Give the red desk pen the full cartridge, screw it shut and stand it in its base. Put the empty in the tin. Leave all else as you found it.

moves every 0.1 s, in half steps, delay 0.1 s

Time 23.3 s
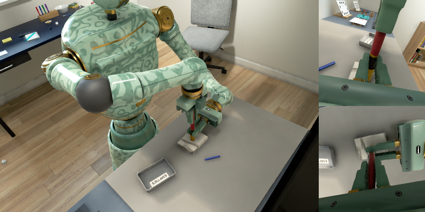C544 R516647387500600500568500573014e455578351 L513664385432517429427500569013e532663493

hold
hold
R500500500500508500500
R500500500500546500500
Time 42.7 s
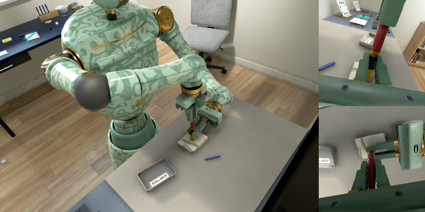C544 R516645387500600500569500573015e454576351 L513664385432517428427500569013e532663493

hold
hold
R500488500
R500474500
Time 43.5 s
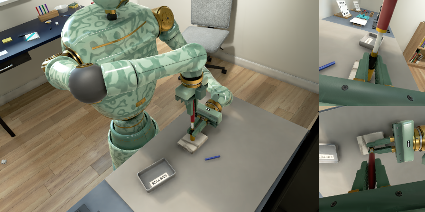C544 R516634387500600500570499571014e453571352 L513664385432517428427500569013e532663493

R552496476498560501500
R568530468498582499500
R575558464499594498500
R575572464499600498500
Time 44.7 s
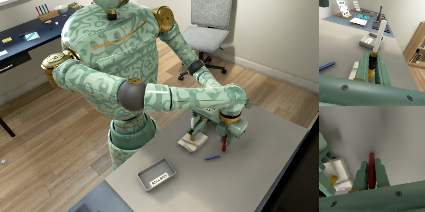C544 R544666374500600501571501429014e473596369 L513664385432517428427500569013e532663493

R500508500
hold
R499500502
hold
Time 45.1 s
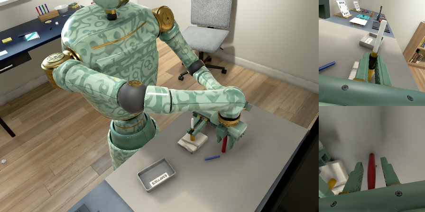C544 R544668374500600500570500429036e473598368 L513664385432517428427500569013e532663493

hold
hold
hold
hold
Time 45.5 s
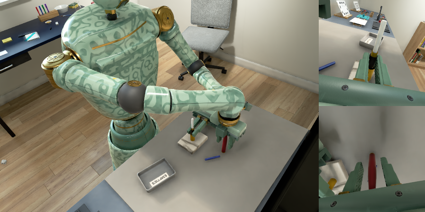C544 R544668374500600500570500429036e473598368 L513664385432517428427500569013e532663493

hold
R500482500
R500462500
R499434502505500495500
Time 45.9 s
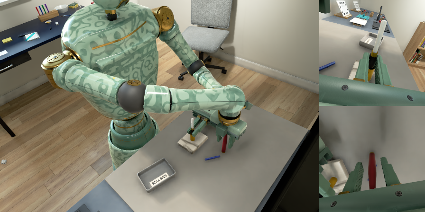C544 R544665374500600500570500429036e473597368 L513664385432517428427500569013e532663493

R495414503512500489500e469460459
R483408506523502477500 Le496504499
R470412510533502467500
R448424514541502458500
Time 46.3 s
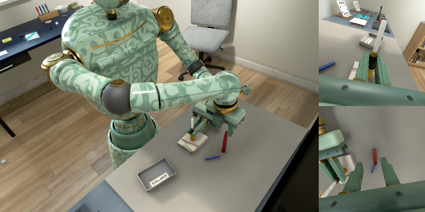C544 R541648375513598512570499428036e465589359 L513664385432517428427500569013e532663493

R432438516546502455500
R419462515548500453500
R415486516548500453500
R415512516546502455500
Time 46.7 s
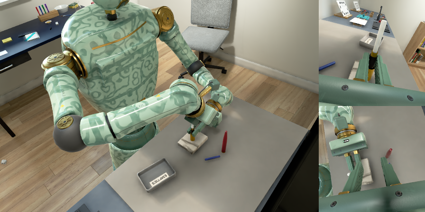C544 R527636378544580540569498428036e437597338 L513664385432517428427500569013e531663493

R421530514545502457500
R435536513540500463500
R453530508530500472500
R472520505518500483500
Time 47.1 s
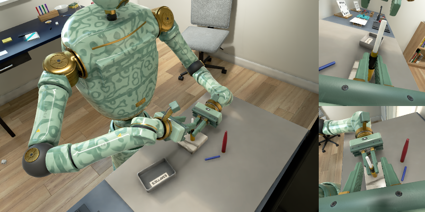C544 R512642380564549559568499426036e407618335 L513664385432517428427500569013e532663493

R486510504509500494500
hold
hold
hold
hold
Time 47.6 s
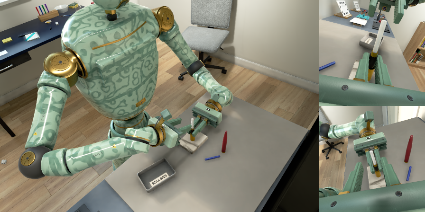C544 R509644381567542561568500426036e400623337 L513664385432517428427500569013e531663493

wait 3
R503504505
R511508510500500500494
R519510518
R524514523
R525516525
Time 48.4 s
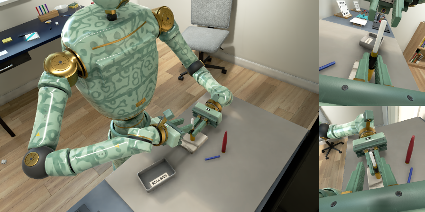C544 R511645383567542561568500426030e403624337 L513664385432517428427500569013e531663493

R522514521
R517510516
R511504510
R503502503499500498500
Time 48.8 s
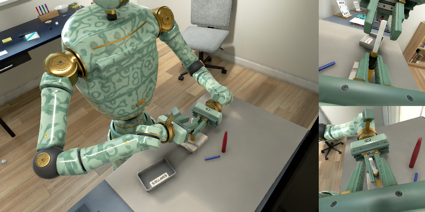C544 R516648387566542562568501426030e409627338 L513664385432517428427500569013e531663493

hold
hold
R500498500500500500470
hold
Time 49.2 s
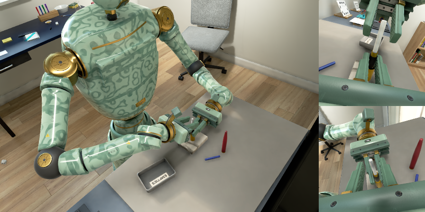C544 R517649388567542561568500426030e409627338 L513664385432517428427500569013e531663493

hold
hold
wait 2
R501492502
R501486502
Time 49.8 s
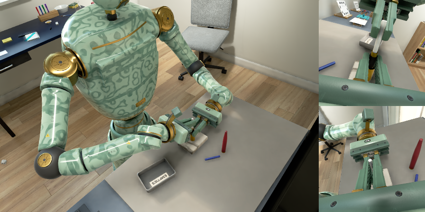C544 R517649387567542561568500426006e409627338 L513664385432517428427500569013e531663493

R500476500
R498468501
R498460501
R498462501
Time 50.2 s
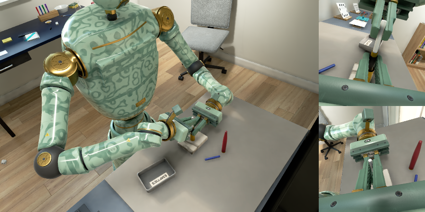C544 R517646388567543561568500426006e410625338 L513663385432517428427500569013e532663493

R498470501
R500472500
R500480500
L500500500500500500527
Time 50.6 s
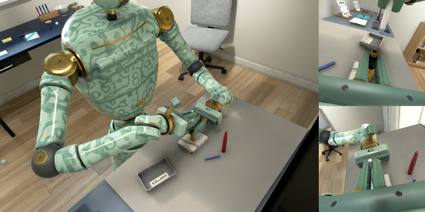C544 R517638388567542561568500426006e410622336 L513664385432517428427500569013e531663493

R498498501
hold
hold
hold
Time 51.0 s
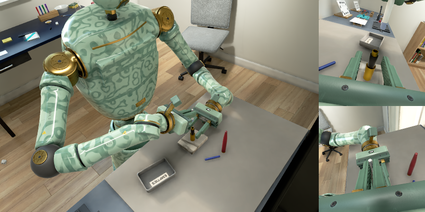C544 R517637388567542562568500427006e410622336 L513664385432517428427500569040e531663493

hold
hold
L499498502
hold
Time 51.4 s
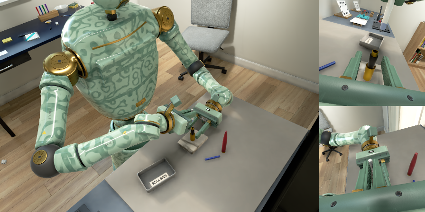C544 R517637388567542562568500427006e410622336 L513664385432517428427500569040e531663493

hold
hold
R492504494486496495500 L506496507502500499500
R484510486473488491500 L512492515506498500500
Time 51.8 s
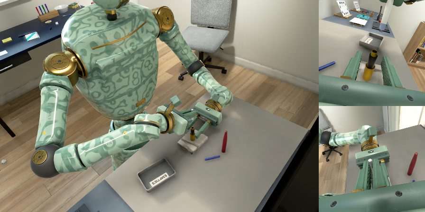C544 R517637387567542561568499427006e410622336 L513664385432517429427500569040e531663493

R471520475452478483500 L521486524517494504500
R462530464432470478500 L525482525535488507500
R454534456422462477500 L525476516554480511500e538472511
R451536455420456479500 L518472506566472514500e545466488
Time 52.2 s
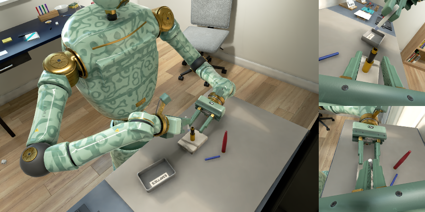C544 R510642381563557552577463448006e406617335 L518661389436529428423485562040e536661497

R449536453419450482500 L512470491572462514500e549462465
R451536453422446487500 L507474480571456512500e547458440
R450534451425442490500 L507476469569452511500e540454422
R451532453426438494500 L504480466565446510500e532450409
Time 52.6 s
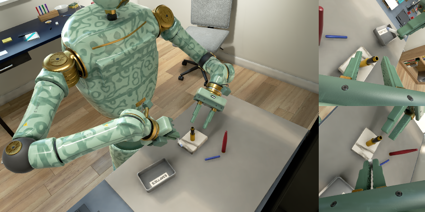C544 R499650371555576535579439509006e400609333 L521655387453560435413455521040e545653491

R449532453428434500500 L503486464562440507500e522446403
R449532453431432504500 L501494463559438503500e527428404
R448532451434430509500 L502504460554434500500e530408410
R449532453439430512500 L503514462549430498500e521402414
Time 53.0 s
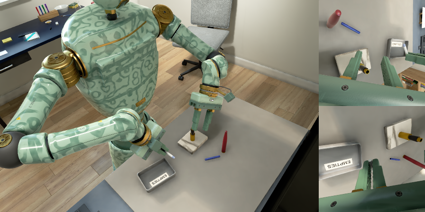C544 R488658361542589515558461571006e396602333 L522653378476584451419455462040e551640470

R454526458448434514500 L504520466544426493500e505402416
R462520464458446515500 L503526470539426490500e489406416
R476512477474466511500 L504532474533426485500e474414416
R489506490485482506500 L504536476530424482500e457420412
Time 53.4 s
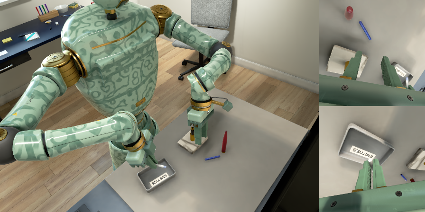C544 R479663352530595497522496597006e395597333 L523659371502596474452478415040e553620452

R495502497 L504534476525424477500e438428413
L503530479520426474500e423440417
L502524483514440476500e423466433
L501518487510456481500
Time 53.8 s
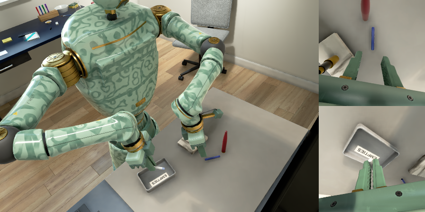C544 R478664351529596495517500598006e395596333 L524666366527596499503498400040e540605434

L500508494505476488500
L500502500501492496500
hold
hold
